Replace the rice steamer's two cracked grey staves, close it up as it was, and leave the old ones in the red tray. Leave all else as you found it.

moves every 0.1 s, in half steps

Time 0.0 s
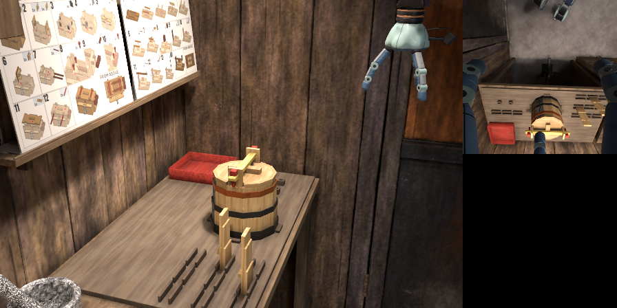C521 R602566530501600500427500431142t500418647i571541647m429541647e672497480

hold
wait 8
R501502502500502500500t500501500i499500500m501500500
R503508507503514503500t500512500i490494500m510494500
R508516516505530507500
R515524529509550512500t500510499i491495499m509495499
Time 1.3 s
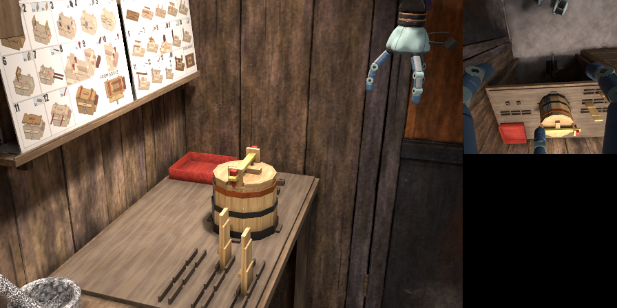C521 R603569533498600502417499444126t500429647i561535647m439535647e673497479

R517532539510568515500t500507499i491495499m509495499
R518538542510576520500t500506500i490495500m510495500
R519540544508576522500t500505500i490494500m510494500
R521538543507576525500t500506500i489494500m511494500
R521540543504578528500t500507500i490494500m510494500
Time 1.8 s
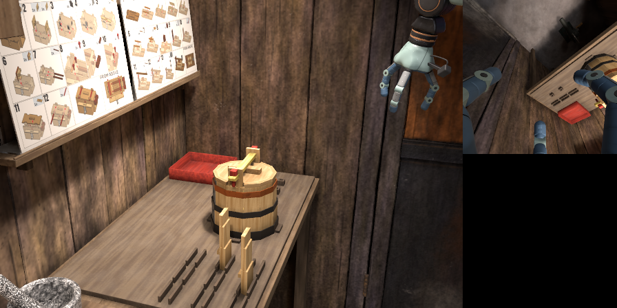C521 R608580545484597517402482511097t500439646i547527647m453527647e676497474

R521540543501576532500t500508500i490494500m510494500
R521540545499576532500t500508500i490494496m510494496
R519540544498574535500t500509500i490494492m510494492
R519542544497574537500t500509500i488493487m512493487
R521540545493572539500t500510498i490494490m510494490
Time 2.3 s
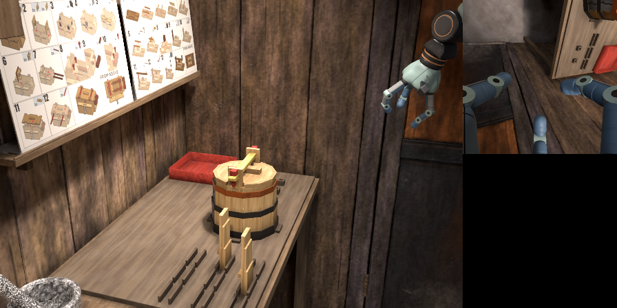C521 R613591557470590531443457570061t500452646i529517636m471517636e675497472

R521540545490572540500t500512492i496498494m504498494
R519542544488568543500t500512489i498499498m502499498
R521542543489566545500t500512489
R521538539488560541500t500509497i494496497m506496497
R518536536487554539500t500498503i499499500m501499500
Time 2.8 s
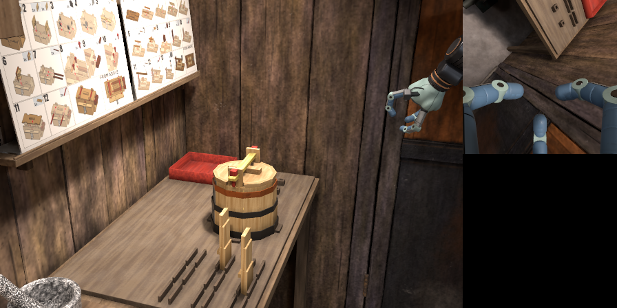C521 R617600568459581542506457590044t500469635i525515632m475515632e669497478

R514530531489544534500t500499499
R511522524491532527500t500501496
R507512512494520517500t500503497i497498498m503498498
Rt500498500i501501500m499501500
R498498501t500500499
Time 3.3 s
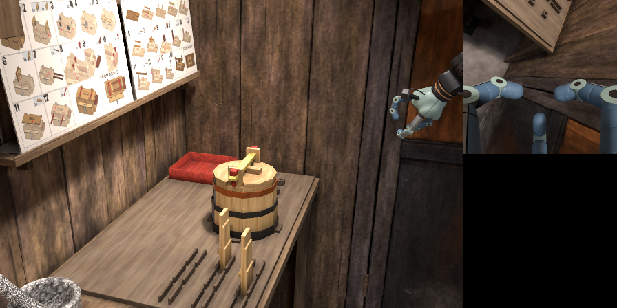C521 R620605574455576547537467587042t500468634i524514632m476514632e667498484

Rt500501499
hold
hold
B501501501
B507503507
B518508518
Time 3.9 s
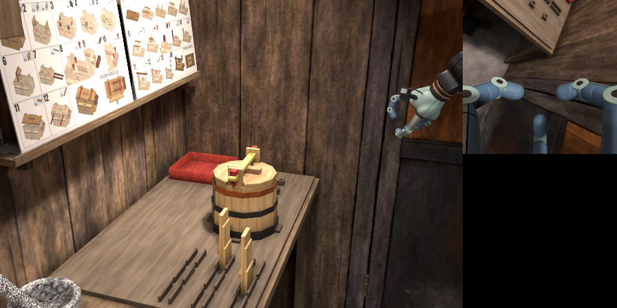C521 R617605573454575547536467588044t500470633i526515633m474515633e666498484

B529513530
B539518539
B546522547
B552526554
B556528558
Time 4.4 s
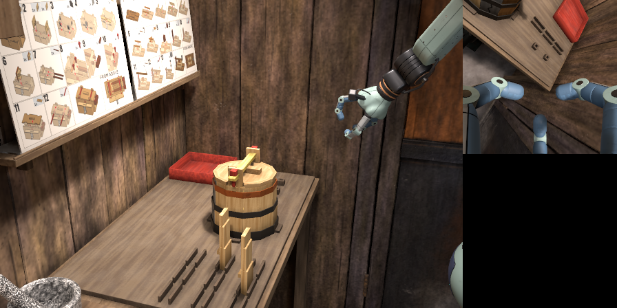C521 R576605572447576538520467592044t500470633i526515633m474515633e642498491

B558529560
B558530560
B555528557
B550525552
B544522546
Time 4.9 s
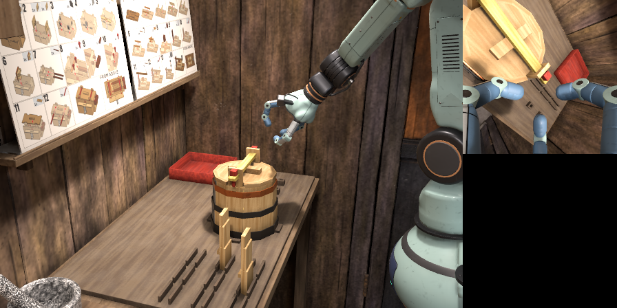C521 R526605559440576526500467594044t500470633i526515633m474515633e608498494

B536518538
B527513528
B517507517
hold
hold
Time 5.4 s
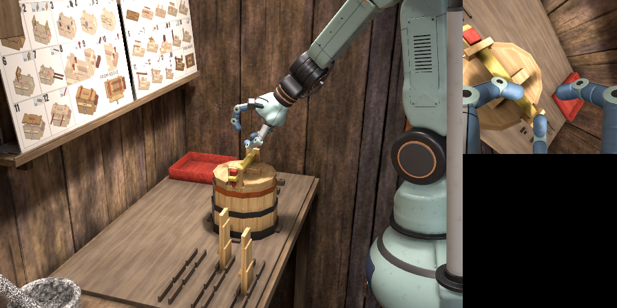C521 R510605552438576522493467594044t500470633i526515633m474515633e593498493

hold
hold
hold
hold
hold
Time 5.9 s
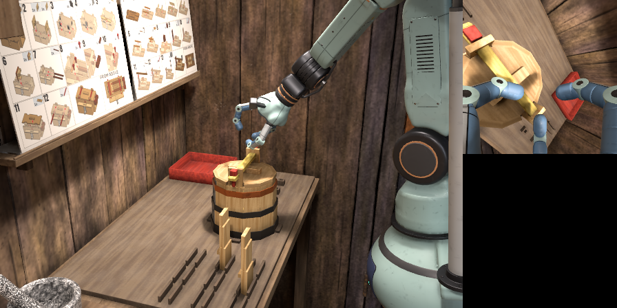C521 R511605552438576522493467594044t500470633i526515633m474515633e594498493

hold
E491499
E468497
E436493
E404490
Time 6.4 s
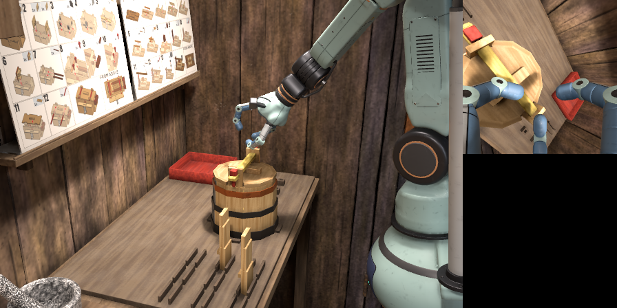C521 R511605552438576522493467594044t500470633i526515633m474515633e594498493

E377487
E363485
E363485
E375487
E399490
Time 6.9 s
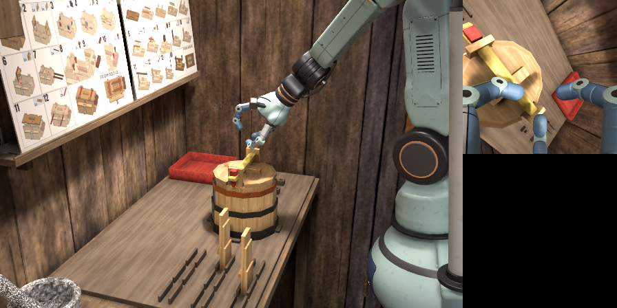C521 R511605552438576522493467594044t500470633i526515633m474515633e594498493

E435493
hold
hold
hold
hold
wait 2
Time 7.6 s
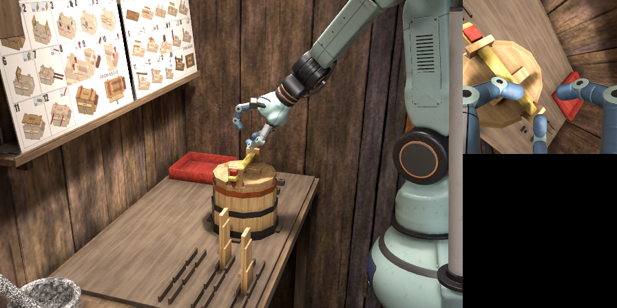C521 R511605552438576522493467594044t500470633i526515633m474515633e594498493

R502522491498500496500
R501548483498500493500
R500568480497500490500
R501578478496498489500
R503570487496500489500
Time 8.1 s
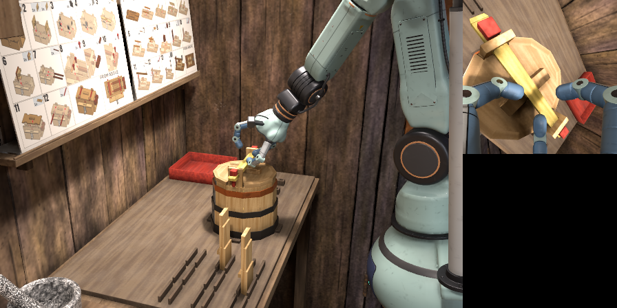C521 R511618548443580520491470595044t500470633i526515633m474515633e586500499

R500554493498500493500
R500530497
R500510500498500499500
hold
R500504503
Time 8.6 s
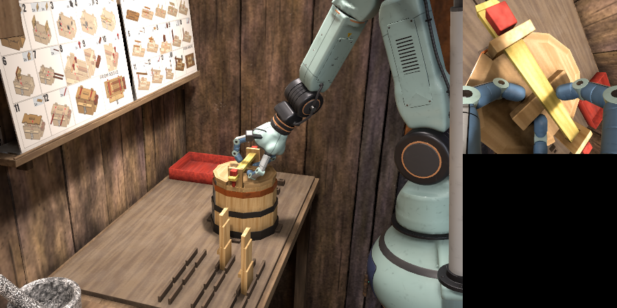C521 R511625547446582518490473596042t500472632i526515633m475516632e581502503

R500502503
R498500503t500497502m499498501
R492498507t500496502
R485496509m498498501
R477498510
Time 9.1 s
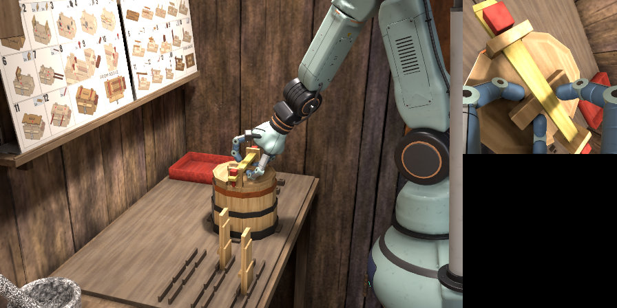C521 R510625547446583518490473596043t500470633i526515633m475514632e580502504

R471498511t500498501
R475498509503500502500t500497501i499499499m500500501
R485490506507500513500t500501500i496498498m503499499
R495478504511500526500t500503499i494496497m506497497
R502470504511500531500i495497498m505498497
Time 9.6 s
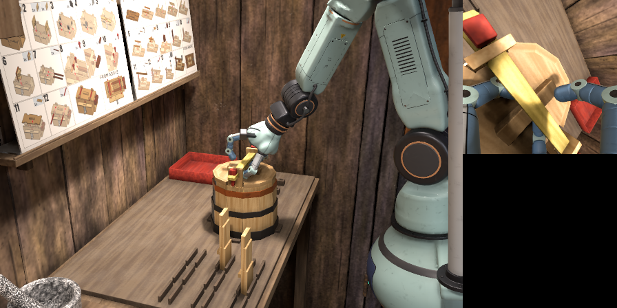C521 R506623549439577520492469595041t500469633i523513631m475513632e579502504

R505468504511500529500i498499500m505499498
R504476501509502517500t500504499i501500501m503500499
Rt500503499i502501501m502501499
R501494498t500502499i503502501m502501499
Rt500501499m502501499
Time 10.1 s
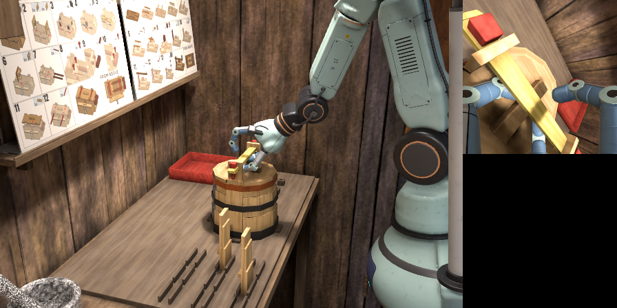C521 R506619549429566525497462593040t500471633i522513631m474513633e581502504

Ri494497502m502501499
Ri494496502
Ri494496502
Ri494496502
R501498498498500499500i494497502
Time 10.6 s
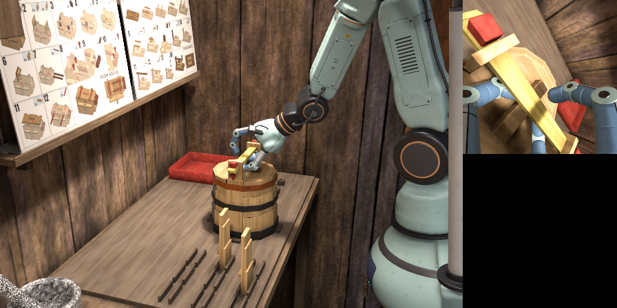C521 R506619549429566525497462593036t500470633i516509634m474513633e581502503

Ri494497502
Ri494497501
hold
hold
hold
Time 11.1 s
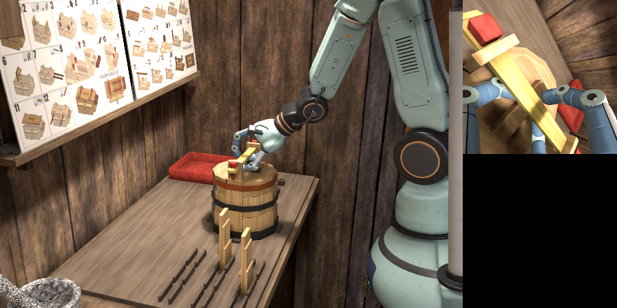C521 R506619549429566525497463593031t500470633i509505636m474513633e581502504

R503490500
R503480500
R501466498
R501452498
R501432498501500498500
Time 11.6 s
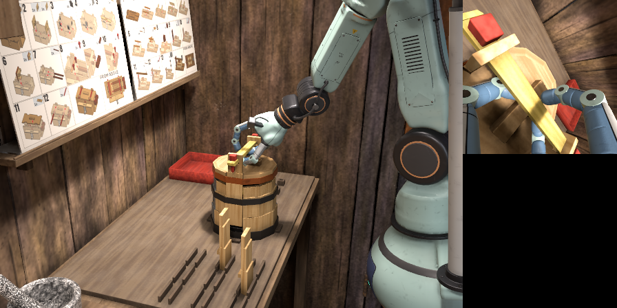C521 R506612549429566524497463593031t500470633i509505636m473513633e587500499

R503416500
R500404500
R500402500500500500500
R498406503
R492414507
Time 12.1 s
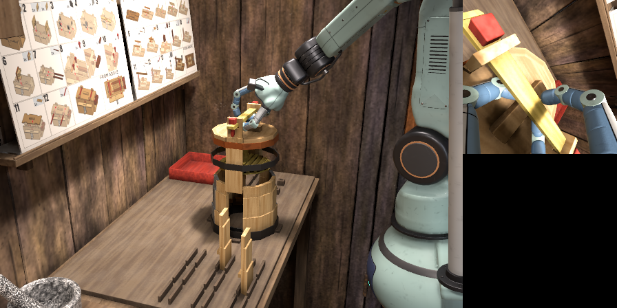C521 R506588549429566525497462593031t500470633i509505636m473513633e603497485

R479432514501500498500
R466450524
R450468535
R437482543
R425496548
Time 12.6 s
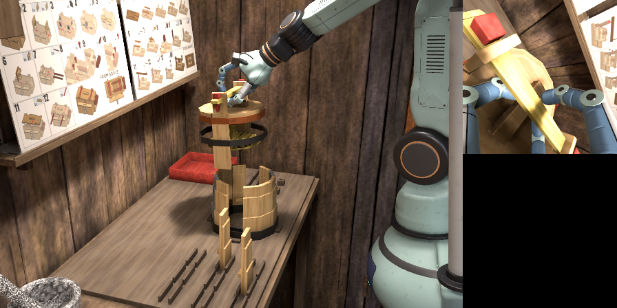C521 R495577557430567525496462592031t500470633i509505636m473512633e598497490

R417508552
R416524554
R421538553
R427554550
R434566543
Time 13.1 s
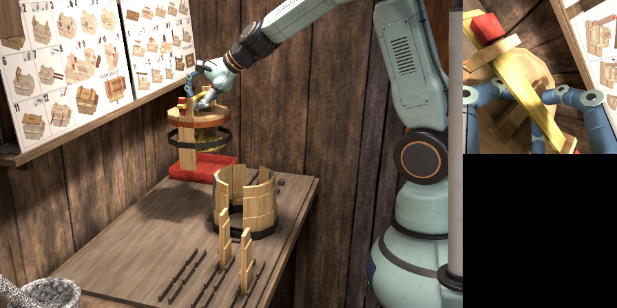C521 R473585571430567525496462592031t500470633i509505636m473513633e576504507

R445578536
R453588532
R459594527
R467594523
R475586519500502500500
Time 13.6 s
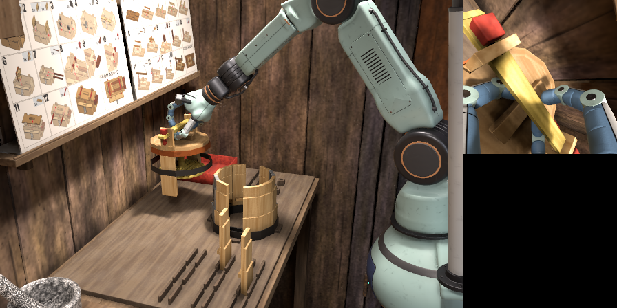C521 R459609580430567525496462592031t500470633i509505636m473513633e558517521

R482576514
R488558509499500502500
R495542504
R499524502
R501512498
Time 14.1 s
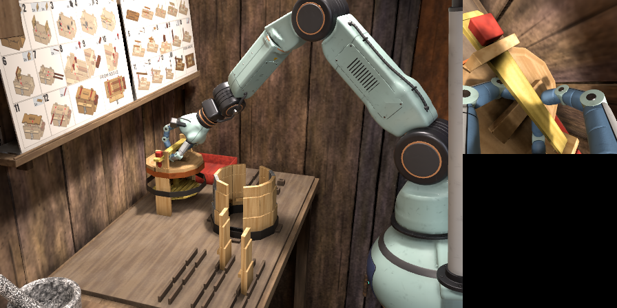C521 R455624583429566525497462593030t500470633i509505636m474513633e550525527

Ri494496500
hold
R500506500i494496501
Ri493496500
hold
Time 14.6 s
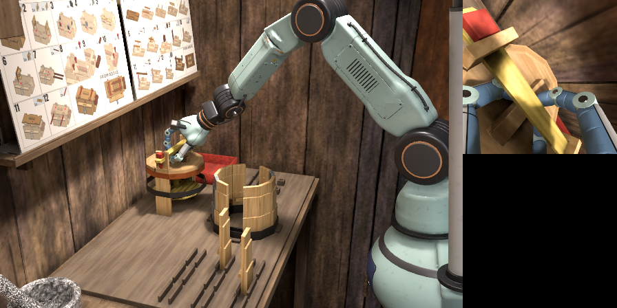C521 R455626583429566525497462593023t500471632i502501637m476514632e550526527

Ri503502504
Ri511507506
Ri511507506
Ri511506504
Ri510506503
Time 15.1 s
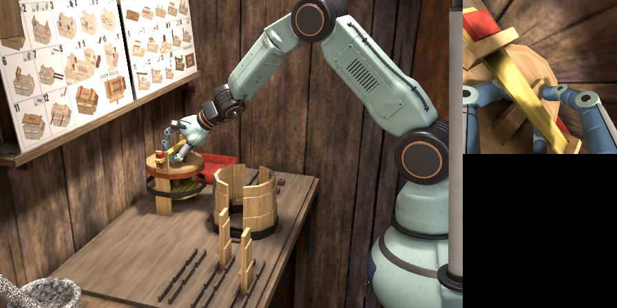C521 R455626582429566525497462593030t500472632i511507644m476514632e550526527

Ri510506502
Ri510506502
Ri510506501
Ri511506501
Ri511506501
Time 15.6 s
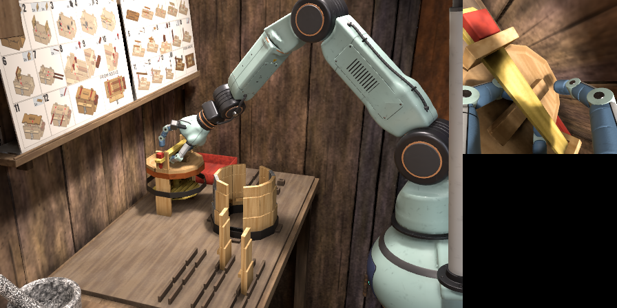C521 R455626582429566525497462593042t500471632i526515646m476514632e550526527

Ri511506500
Ri509505500
hold
hold
R504502498500502500500
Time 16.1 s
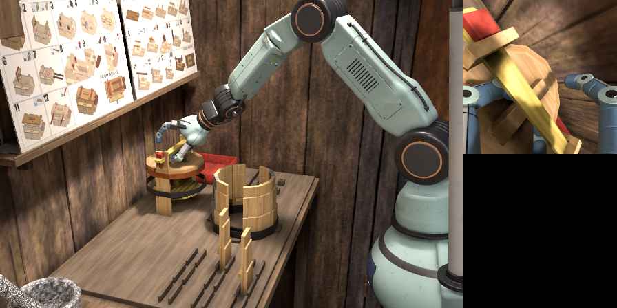C521 R455626582429566525497462593051t500472632i538522647m476514632e550526527

R511506496500504500500
R522506491500504500500
R531500489
R531482489
R527466491
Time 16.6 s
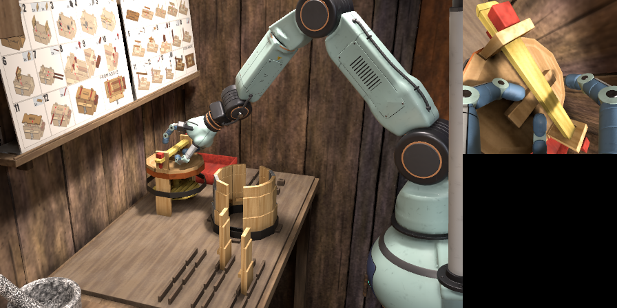C521 R461625580430566526499462593051t500472632i538522647m476514632e553522525

R520456493
R515456494
R507472498
hold
hold
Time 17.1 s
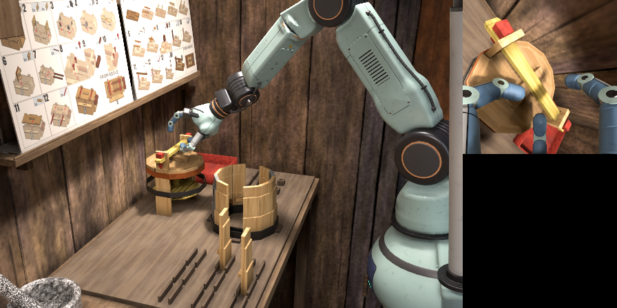C521 R465616579430566526499462593051t500472632i538522647m476514632e558517521

hold
R506492489494502495500t500499500i495497493m498501500
R511484479490506490500i490494486m498501501
R516486472488508486500i490494487
R519496469485510483500t500498501i500500502m502499499
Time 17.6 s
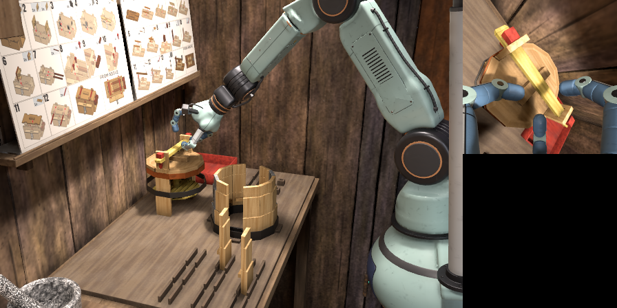C521 R467614575435572524500468595045t500471632i529517635m474515633e560514518

R519500469482510484500t500503498i496498504m508496496
R520502467483510482500t500499501i499499498m501499499
R527506458480514477500t500502501i490494491m505497498
R533508450476518469500t500498501i498499494m495503502
R538512444474522465500
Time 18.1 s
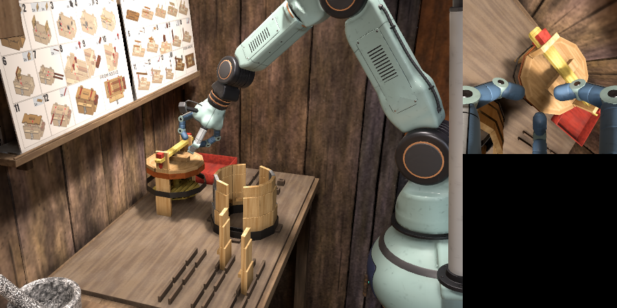C521 R474616564454587516507485599037t500471633i523513632m479512630e562512514

R544516436473526459500
R546520430473528454500m498501501
R545530431477528455500
R539542439480526460500t500501500
R526554459486518472500
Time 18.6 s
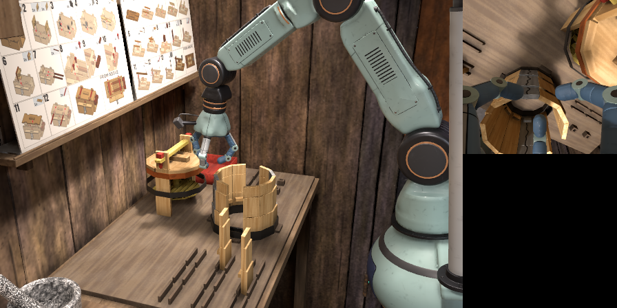C521 R487623547493600503529499596044t500470633i525515632m474515632e557514512

R513564480494510485500
R505572491496504495500
R501572496
R500562500
R500546500
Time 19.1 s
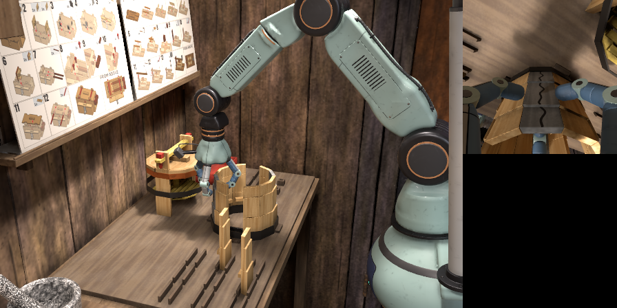C521 R489641544500600500533500594043t500471633i525515632m474515632e548521515

R500524500
hold
hold
R504504501t500503500i498499500m502499500
R506506502501500498500t500513500i490494500m510494500
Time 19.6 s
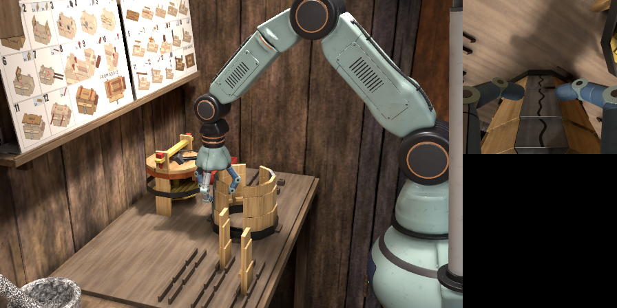C521 R489644544500600500533500594042t500471633i525515632m474515632e547523516

R505504504m510494500
R502502501t500510500i490494500m510494500
Rt500508500i491495500m510495500
Rt500506500i496498500m505498500
R500496500t500495499i495498499m500500499
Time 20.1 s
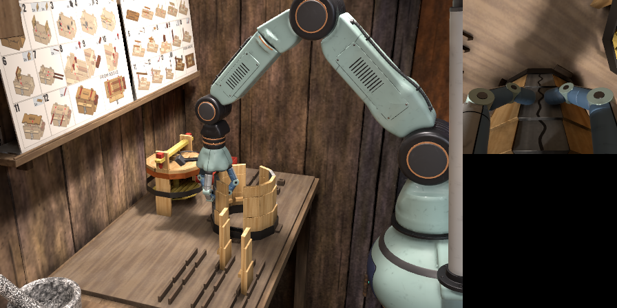C521 R490645544500600500533500594015t500486634i513507633m485509634e547523516

R500490500t500499498i497499498m505497496
R500476500t500501497i495498496m508495494
R498460499t500505497i493497495m510495494
R488452499
R480450497
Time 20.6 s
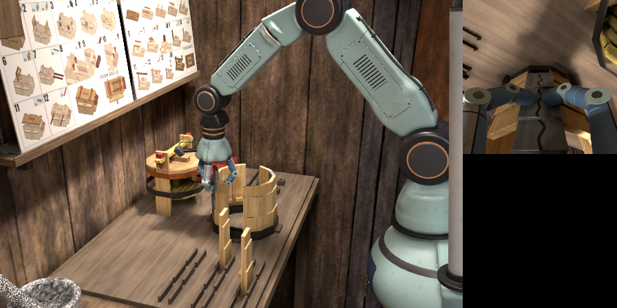C521 R489637544500600500533500594014t500484632i512504632m486508633e550520514

R475442496m508495495
R478430496
R490410497i494500497
R497392500
R500378503
